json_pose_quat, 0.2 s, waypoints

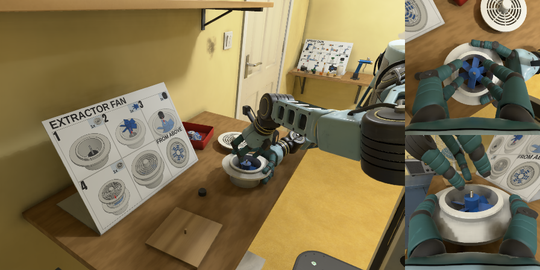R 404 224 43, 38 92 -11, 92 -39 1, 112, tips 20 -68 130, 19 71 129, -19 70 130, -19 -70 129. L 412 245 103, 41 -32 -86, -53 -84 6, 34, tips 19 25 131, 19 -25 131, -19 -25 131, -19 25 131. Base. Camera 162 936 520, 45 -77 -45, -85 -52 2
{"right": {"position": [0.404, 0.224, 0.043], "rotation": [0.368, -0.618, -0.415, -0.557], "gripper": 0.112, "thumb": [0.020, -0.068, 0.130], "index": [0.019, 0.071, 0.129], "middle": [-0.019, 0.070, 0.130], "ring": [-0.019, -0.070, 0.129]}, "left": {"position": [0.412, 0.245, 0.103], "rotation": [0.100, 0.927, -0.261, 0.249], "gripper": 0.034, "thumb": [0.019, 0.025, 0.131], "index": [0.019, -0.025, 0.131], "middle": [-0.019, -0.025, 0.131], "ring": [-0.019, 0.025, 0.131]}, "base": [0.000, 0.000, 0.000]}

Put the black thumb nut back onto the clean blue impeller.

{"right": {"position": [0.405, 0.223, 0.038], "rotation": [0.366, -0.623, -0.418, -0.550], "thumb": [0.018, -0.068, 0.130]}, "left": {"position": [0.437, 0.341, 0.112], "rotation": [0.052, 0.984, 0.115, 0.127], "gripper": 0.033}, "base": [0.000, 0.000, -0.001]}
